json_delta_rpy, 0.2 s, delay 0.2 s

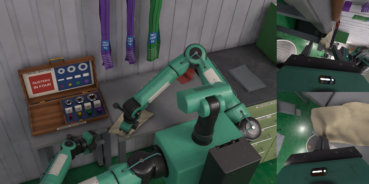R 387 183 19, 11 9 -99, 64 -77 1, 4. L 419 296 9, 32 -90 -30, 11 -28 95, 68. Base. Camera -528 554 1282, 65 -30 -70, -40 -92 3

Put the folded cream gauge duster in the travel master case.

{"right": {"position": {"x": -0.1, "y": 0.7, "z": 0.1}, "grip": 0.00}, "left": {"position": {"x": 4.1, "y": -10.9, "z": -1.6}}}
